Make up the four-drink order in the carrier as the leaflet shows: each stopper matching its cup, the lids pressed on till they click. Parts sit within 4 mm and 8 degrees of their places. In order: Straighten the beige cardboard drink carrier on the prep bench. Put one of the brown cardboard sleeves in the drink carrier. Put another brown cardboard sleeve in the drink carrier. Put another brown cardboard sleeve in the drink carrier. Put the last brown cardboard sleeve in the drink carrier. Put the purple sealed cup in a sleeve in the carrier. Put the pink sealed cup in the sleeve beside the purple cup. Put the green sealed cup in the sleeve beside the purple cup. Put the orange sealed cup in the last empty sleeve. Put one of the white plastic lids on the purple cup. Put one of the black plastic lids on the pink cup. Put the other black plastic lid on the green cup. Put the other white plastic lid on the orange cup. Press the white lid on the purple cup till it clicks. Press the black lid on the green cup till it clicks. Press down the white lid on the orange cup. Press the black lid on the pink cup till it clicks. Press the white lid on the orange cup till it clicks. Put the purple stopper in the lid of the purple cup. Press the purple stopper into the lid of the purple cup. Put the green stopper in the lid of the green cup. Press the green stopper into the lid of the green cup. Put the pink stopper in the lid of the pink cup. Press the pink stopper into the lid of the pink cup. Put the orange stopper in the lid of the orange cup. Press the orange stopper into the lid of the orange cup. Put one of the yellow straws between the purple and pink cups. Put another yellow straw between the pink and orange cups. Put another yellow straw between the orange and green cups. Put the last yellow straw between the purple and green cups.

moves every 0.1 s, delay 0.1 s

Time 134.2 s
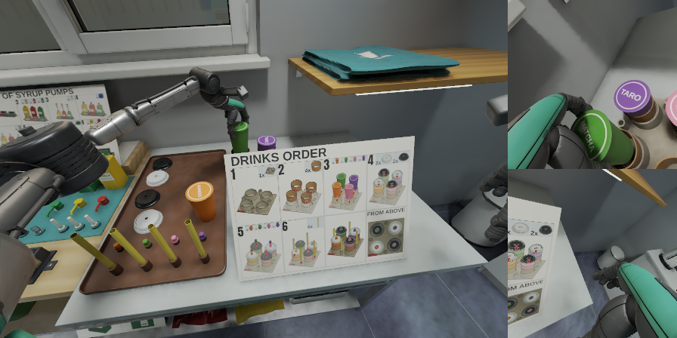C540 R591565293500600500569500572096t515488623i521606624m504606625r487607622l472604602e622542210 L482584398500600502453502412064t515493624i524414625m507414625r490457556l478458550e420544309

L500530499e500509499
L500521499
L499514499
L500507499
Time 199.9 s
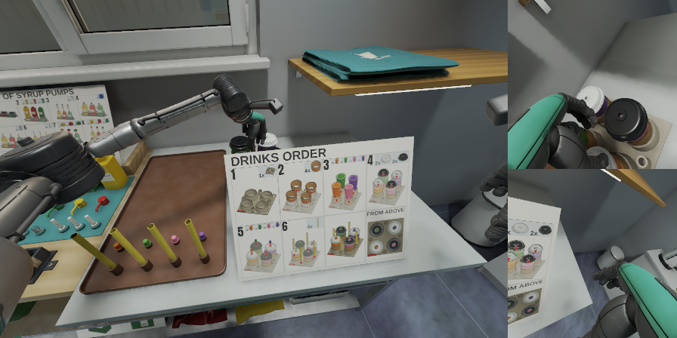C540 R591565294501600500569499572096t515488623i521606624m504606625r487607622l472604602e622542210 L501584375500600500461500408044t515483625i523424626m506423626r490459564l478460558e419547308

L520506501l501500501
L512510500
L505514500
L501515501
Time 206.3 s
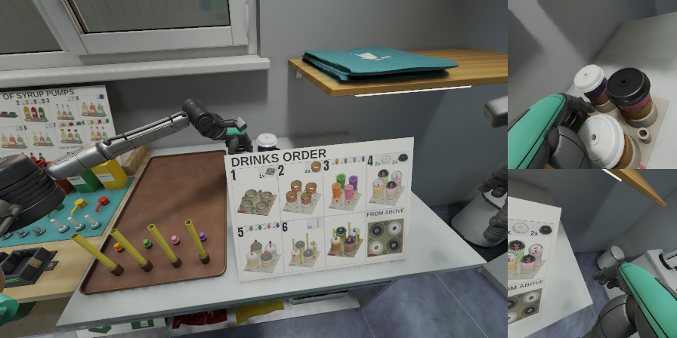C540 R591565294500600500569500572096t515488623i521606624m504606625r487607622l472604602e622542210 L485594373511599497454503411091t515506624i524400626m506400626r490460566l479461559e402551299

Lt500489500i500511500m500511500
Lt500499500i500499500m500500499
Lt500496500i500499500m500500499r500499498l500499498
Lr500500497l501500497
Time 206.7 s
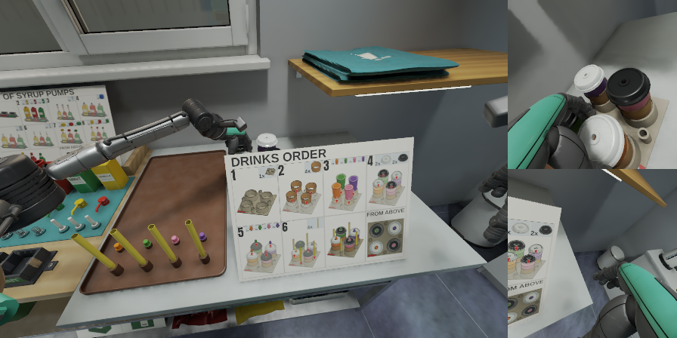C540 R591565294500600500569500572096t515488623i521606624m504606625r487607622l472604602e622542210 L485594373511599497454503411076t515498625i524407626m506408625r490460566l479461559e402551299

Lt500493500i500504500m500503500r500500497l501500497
Lr500500497l500500498
Lt500494500i500504500m500504500r500500497l500500498
Lr500500497l500500498
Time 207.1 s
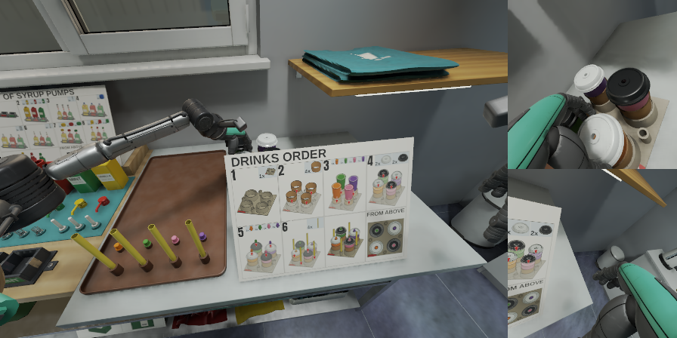C540 R591565294501600500569500572096t515488623i521606624m504606625r487607622l472604602e622542210 L485594373511599497454503411072t515496625i524408626m506409625r490460562l479461556e402551299

Lt500493500r500500497l500499498
Li499504500l500499498
L500499500r499499498
L500497500l500499499
L501495500
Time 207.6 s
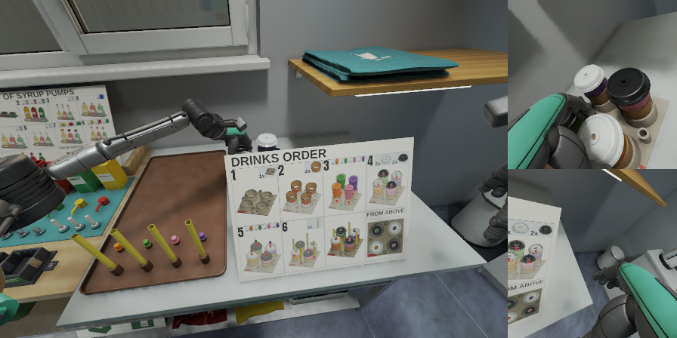C540 R591565294500600500569500572096t515488623i521606624m504606625r487607622l472604602e622542210 L485594373511599497454503411072t515496625i524409625m506409625r490460558l479460553e402551299

L501493500501500503500t501493500r500498499l500499499
L501493499501500506500
L501494500
hold
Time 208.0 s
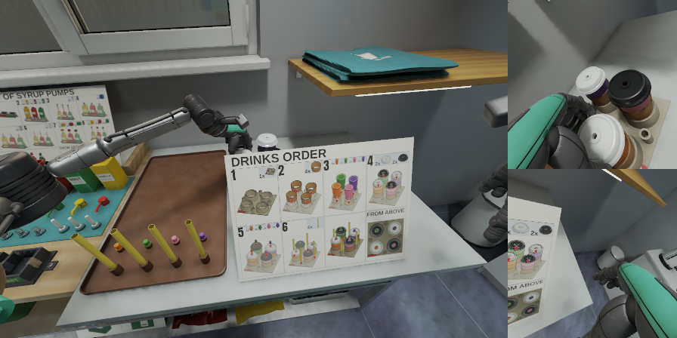C540 R591565294501600500569500572096t515488623i521606624m504606625r487607622l472604602e622542210 L485591373507600498454502411071t515496624i524409625m506409625r490458557l478459552e403550300

hold
hold
L500493499
L500486499
L500478499501500501500
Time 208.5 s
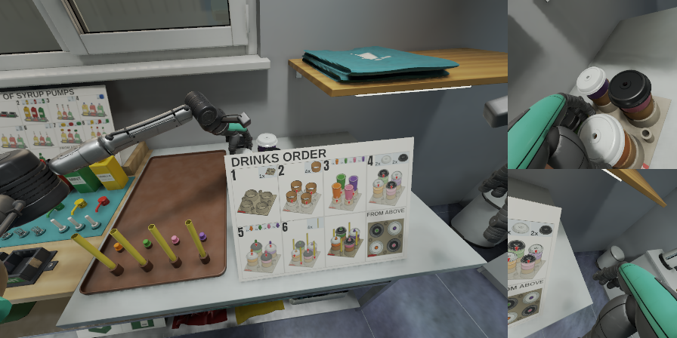C540 R591565294501600500569500572096t515488623i521606624m504606625r487607622l472604602e622542210 L485590373506600498454501411071t515496624i524409625m506409625r490457557l478459552e404550300

L499476499
L500474499
L500476499
L500484500
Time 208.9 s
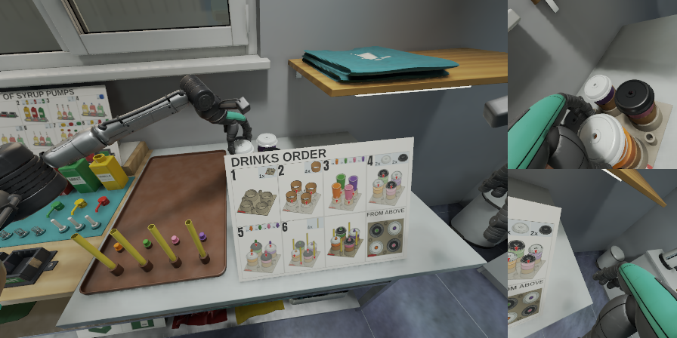C540 R591565294500600500569500572096t515488623i521606624m504606625r487607622l472604602e622542210 L485581373505600499454502411071t515496624i524409625m506409625r490457557l478459552e404547301

hold
hold
hold
hold
L500510499t499493500
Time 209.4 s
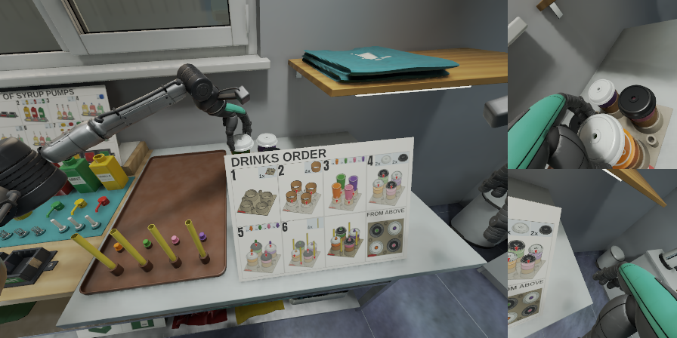C540 R591565294500600500569500572096t515488623i521606624m504606625r487607622l472604602e622542210 L485577373505600499454502411071t515496624i524409625m506409625r490457557l478459552e404546302

L500521500
L500528500
L500527500
L500523500e498504498
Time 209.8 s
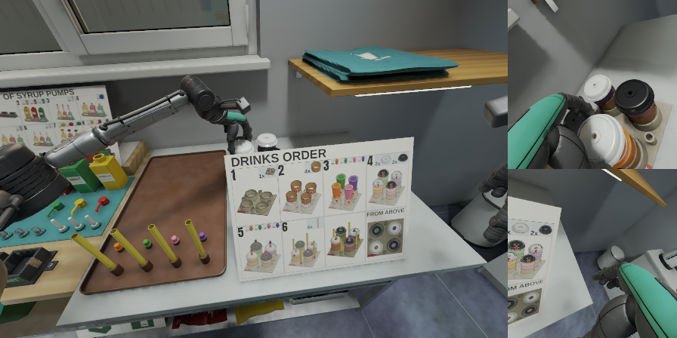C540 R591565294500600500569500572096t515488623i521606624m504606625r487607622l472604602e622542210 L485584373505600499454502411071t514496624i524409625m506409625r490457557l478459552e404548301

L501518500
L500514500
L500512499
L500506500
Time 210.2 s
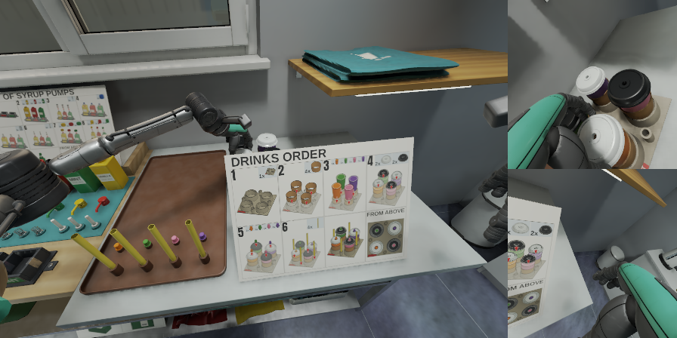C540 R591565294500600500569500572096t515488623i521606624m504606625r487607622l472604602e622542210 L485592373505600499454501411071t514496624i524409625m506409625r490457557l478459552e404550300

Lt501492500i500505500m500504500
L500503500
hold
Lt501494501i500503501m500503500
Lt500498500i500501500m500501500
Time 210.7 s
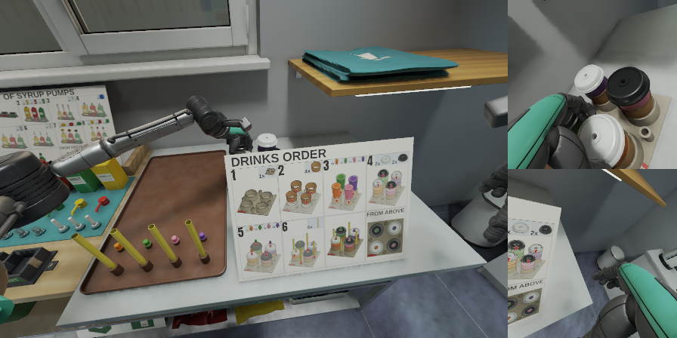C540 R591565294500600500569500572096t515488623i521606624m504606625r487607622l472604602e622542210 L485593373505600499454502411071t514496624i524409625m506410625r490457557l478459552e404551300

Lt500501500i500499500m500499500
Lt500501500i500499500m500498500
Lt500501500i500498500m500498500
Lt500502500i500497500m500497500
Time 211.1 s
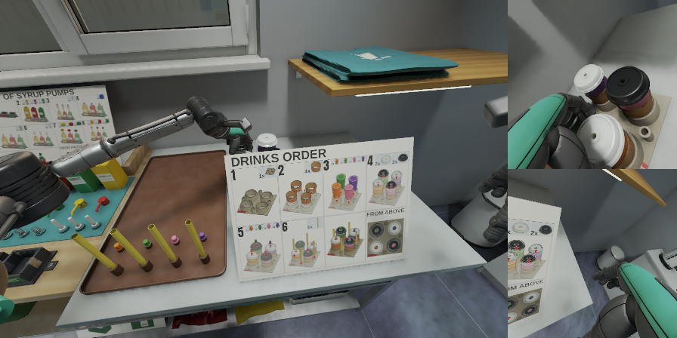C540 R591565294500600500569500572096t515488623i521606624m504606625r487607622l472604602e622542210 L485593373505600499454502411075t514498624i524407625m506408625r490457557l478459552e404551300

Lt500505500i500496500m500496500r500501501l500501501
Lr500502503l500501504
Lt501502500i499500500m500499500r500503504
Lr500501506l500500503
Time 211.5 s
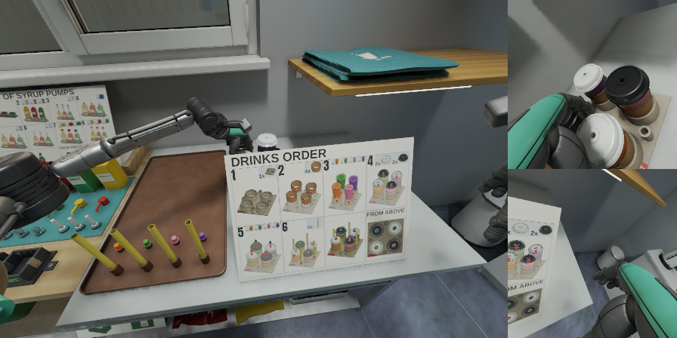C540 R591565294500600500569500572096t515488623i521606624m504606625r487607622l472604602e622542210 L485594373505600499454502411084t514503624i524403625m506404625r490459559l478460554e404551300

L500498500r500500505
L500493500l500500502
L500486500r500500502
L501477499501501503500
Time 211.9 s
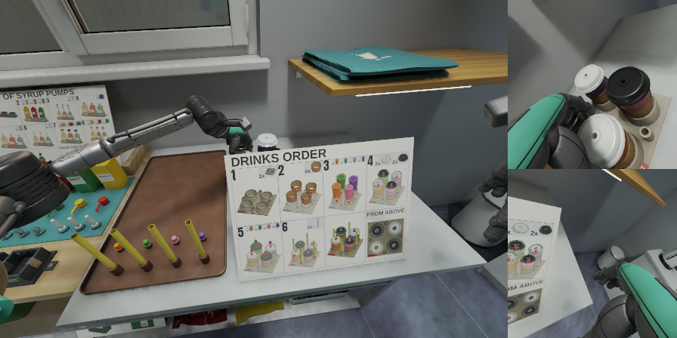C540 R591565294501600500569500572096t515488623i521606624m504606625r487607622l472604602e622542210 L485592373505600499454502411082t515502624i523405625m506404625r490460565l478460557e404550300

L502473500501501505500r500500501l501501502
L502481500
hold
hold
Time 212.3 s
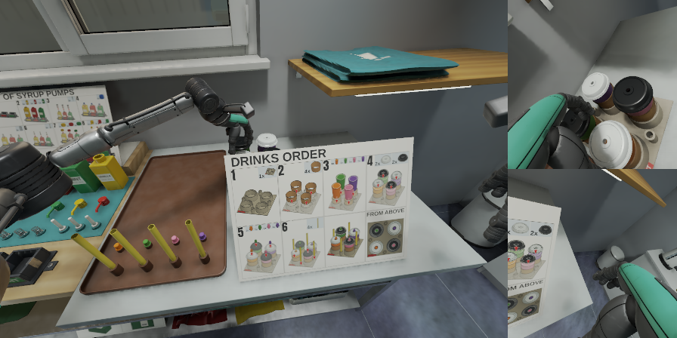C540 R591565294500600500569500572096t515488623i521606624m504606625r487607622l472604602e622542210 L486584373501600500453500412082t515502624i523405625m506404625r490460566l479461559e405548302

L499499500
hold
hold
Lt500493500i500506500m500506500
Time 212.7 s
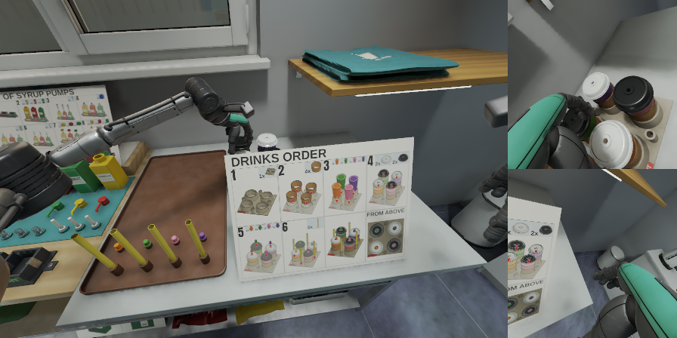C540 R591565294501600500569500572096t515488623i521606624m504606625r487607622l472604602e622542210 L485584373501600500453500412082t515502624i523405625m506404625r490460566l479461559e405548302

Lt500487500i500512500m500512500
Lt500487500i500513500m500512500
L500500500t500487500i500512500m500512500
Lt500494500i500503500m500503500
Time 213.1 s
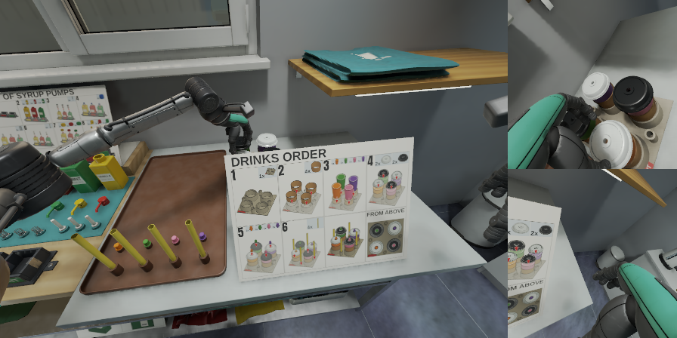C540 R591565294501600500569500572096t515488623i521606624m504606625r487607622l472604602e622542210 L485584373501600500453500412058t515489624i523417625m506416625r490460566l479461559e405548302

Lt501477497i500511499m500510498r500500498l500500498
Lt500499500i500503500m500503500r499500500l500501500
Lt501490498i500507499m500507499r500500499
L500504500t499508501i500498500m500499501r500500501
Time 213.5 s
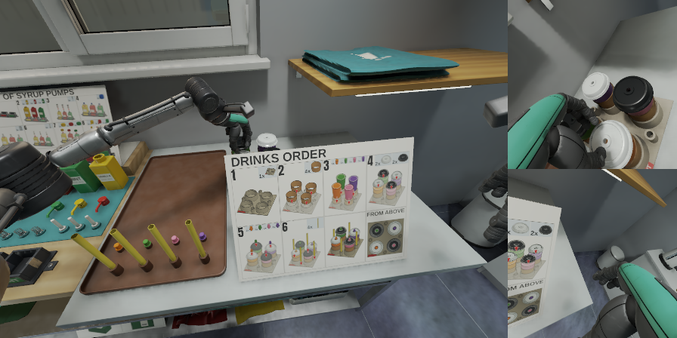C540 R591565294500600500569500572096t515488623i521606624m504606625r487607622l472604602e622542210 L485584373501600500453500412037t515477624i523426625m506424624r490460565l478461559e405548302

L500511500
L500516501
L499516501
L499512501t500501500
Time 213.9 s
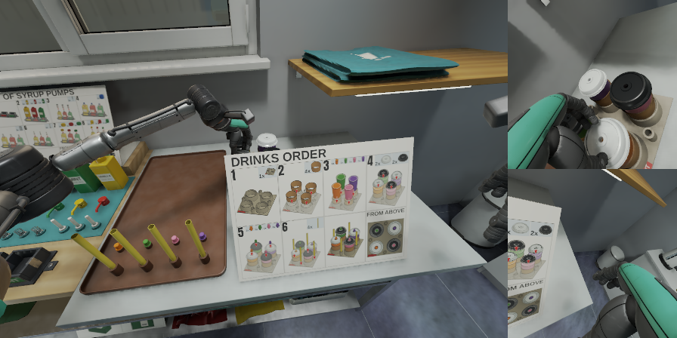C540 R591565294500600500569500572096t515488623i521606624m504606625r487607622l472604602e622542210 L485589373501600500453500412043t515482624i523424625m506424625r490460566l478462559e405549302

L499512500
L499513500
L499513501499500501500
Lt501500501i501499501m501499501
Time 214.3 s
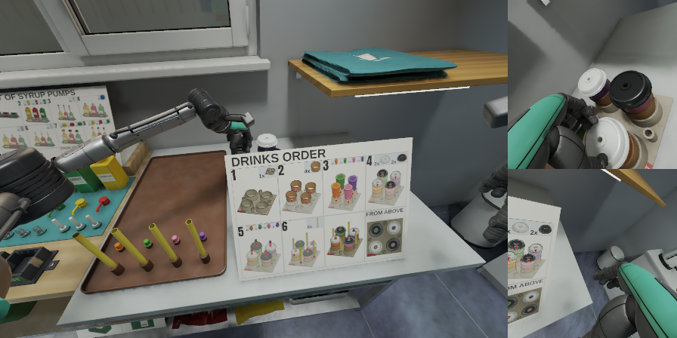C540 R592565294501600500569499572096t515488623i521606624m504606625r487607622l472604602e622543211 L486589374501600501453501412043t514483624i523424625m506424625r490460566l478462559e405550302

L498513500t501500501
hold
hold
L499517500m500499501
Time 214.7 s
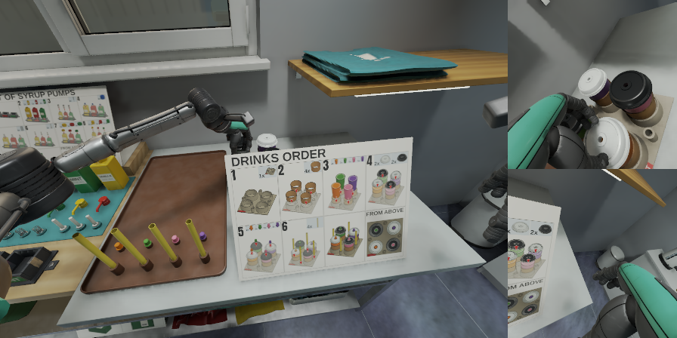C540 R591565294500600500569499572096t515488623i521606624m504606625r487607622l472604602e622543211 L485589374501600501453501412043t515482624i524424625m507424625r490460566l478462559e405550302

L499521501
L499521501
L498524501
L498525501i500498500m500498501
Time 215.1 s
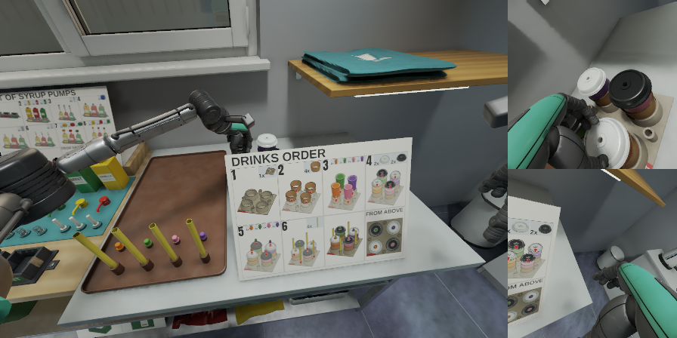C540 R592565294501600501569499572096t515488623i521606624m504606625r487607622l472604602e622543211 L486590375501600501453502412044t514484624i524425625m506424625r490460566l478462559e406550303

hold
Li500497501
Lt502498500i500497501
Lm500497501
Li500496500
Li500496501
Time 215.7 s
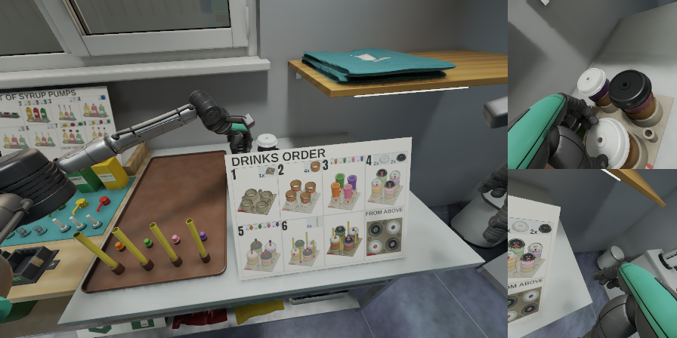C540 R592565294500600501569499572096t515488623i521606624m504606625r487607622l472604602e622543211 L486590375501600501453502412044t514484624i524425625m506425625r490460566l478462559e406551303

Lt502497501
L497519501i500496501
L497507501t503497501m500497501e499498500
L498493501e499492501
L498477501
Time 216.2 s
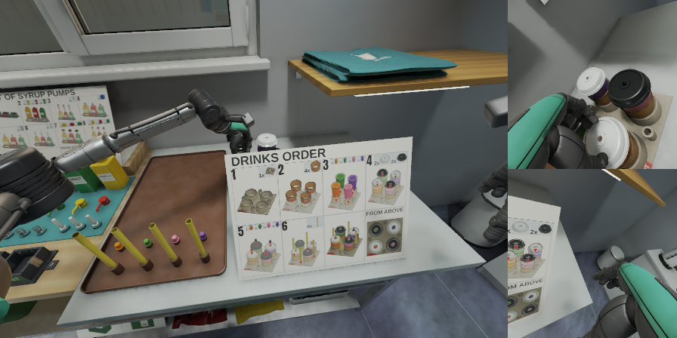C540 R591565294500600500569499572096t515488623i521606624m504606625r487607622l472604602e622542211 L485590374500600500453500412044t515482625i524423626m506422625r490460566l478462559e405550302

L499467500t500501500i500500499m500500501
L500477498t499502500i500502500m500502500
Lt498502499m500502499
Li500502500
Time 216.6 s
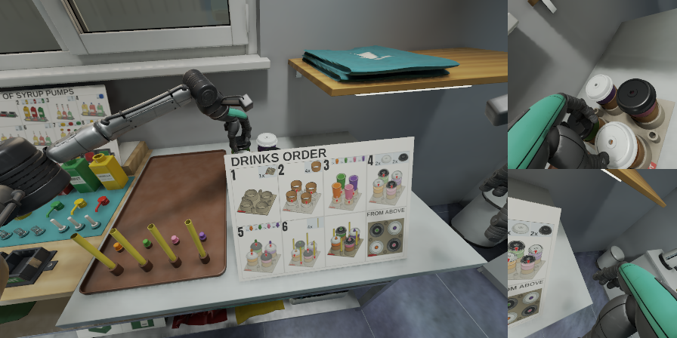C540 R591565294501600500569499572096t515488623i521606624m504606625r487607622l472604602e622542210 L485580373500600500453500412045t516482625i524422626m506422626r490460566l478462559e405546303

hold
hold
L500499500
R500495499e499500501 L500494499e502503499
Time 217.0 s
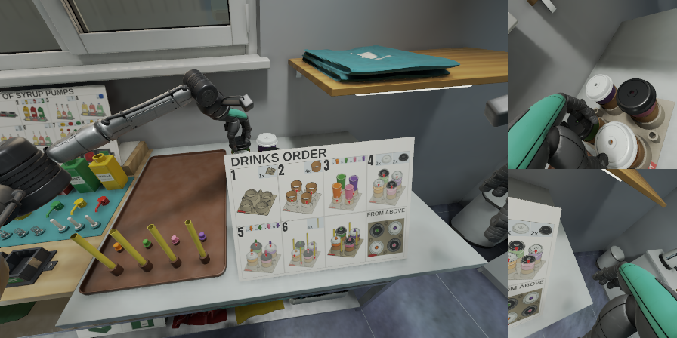C540 R591565294501600500569500572096t515488623i521606624m504606625r487607622l472604602e622542210 L485581373500600500453500412044t515483624i524424626m506423625r490460566l478462559e406546302

R500487499e498497501 L499486499501500500500e505505497
R500478499501500500500e497492502 L499478499e508502495
R499474499e496491504 L498474499e511499496
R499474499e495493507 L499474499e513498497
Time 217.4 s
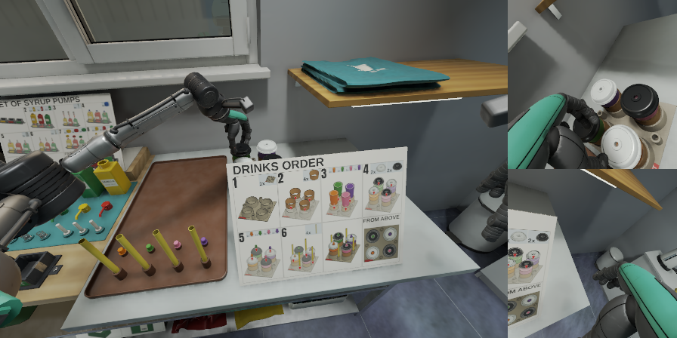C539 R592564296501600501569499572096t515488623i521606624m504606625r487607622l472604602e622547213 L486580376500600501453501412044t515483624i524424625m506423625r490460566l478462559e408553304

R500478500e495494506 L500480500499499500500e513497496
R501484501499500500500e495493503 L500487501e512497495
Re495497502 L500495501e511502495
R500499501 Le508506497
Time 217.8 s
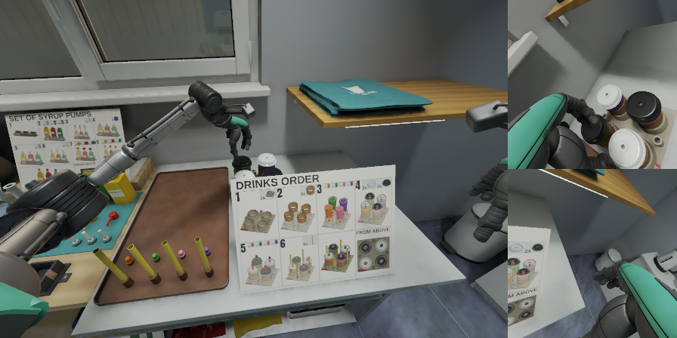C537 R593566300501600500569499572096t515488623i521606624m504606625r487607622l472604602e622554219 L487581380500600500454500411044t515483624i524424625m506423625r490460566l478462559e414562306

L500503500
R500500501
hold
hold
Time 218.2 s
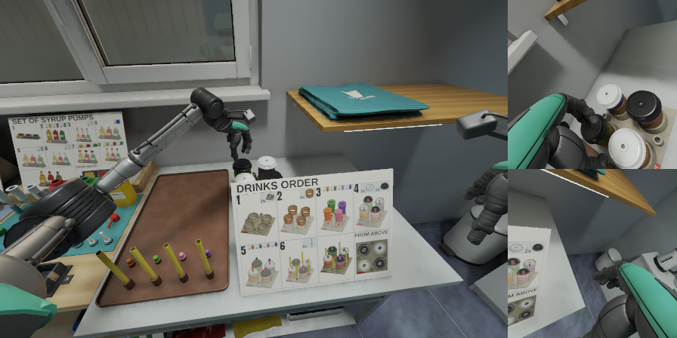C536 R593568300501600500569499572096t515488623i521606624m504606625r487607622l472604602e621556219 L487583380500600500454500411044t515483624i524424625m506423625r490460566l478462559e416565305

R500499499
B500499501
L500499500500501500500 B501497502
B501496503
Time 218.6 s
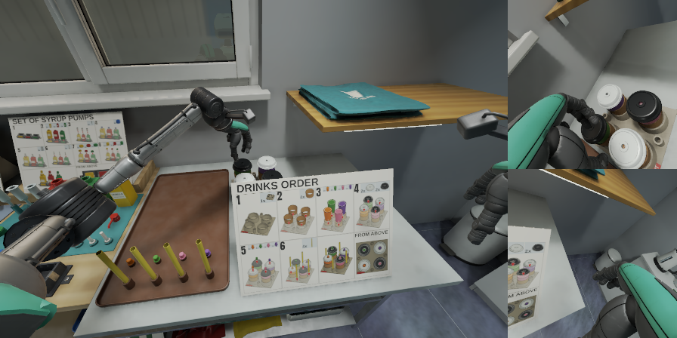C536 R594567300501600500569499572096t515488623i521606624m504606625r487607622l472604602e621556219 L487583380500600500453500411044t515483624i524424625m506423625r490460566l478462559e416565306

L500499501 B501495504
L500500501500501500500 B501494505
B502493506
L499500500500502500500 B502492506
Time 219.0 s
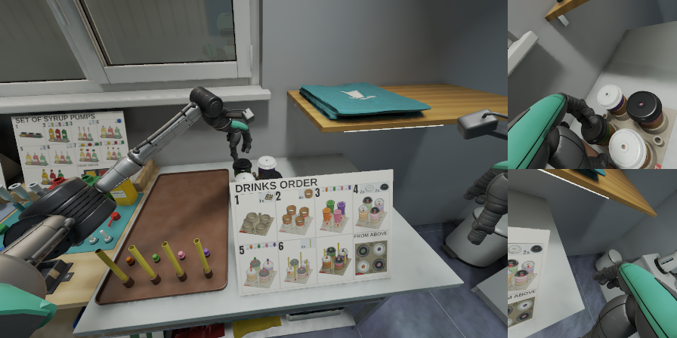C536 R594567300501600500569499572096t515488623i521606624m504606625r487607622l472604602e621556219 L487583380500600500452500412044t515483624i524424625m506423625r490460566l478462559e416565306

L499500501 B502491507
L499500501500502500500 B502490508
L499499501 B503489509
L498499501500502500500 B503488510
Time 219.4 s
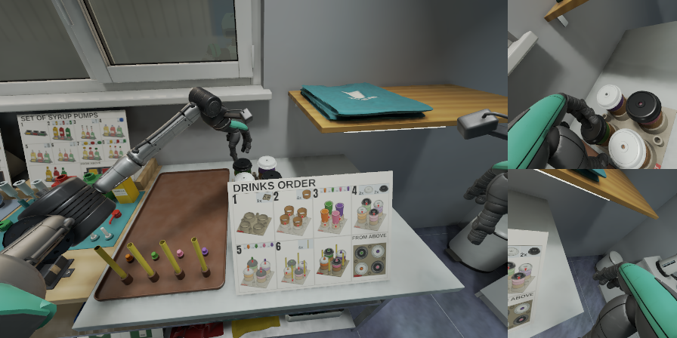C536 R594567300501600500569499572096t515488623i521606624m504606625r487607622l472604602e621556219 L487583381500600500450500413044t515483624i524424625m506423625r490460566l478462559e416565306

L499499501500502500500 B503487510
L499499501500502500500 B503486511
L499499501500502500500 B503485511
L499500501500503500500 B504485512
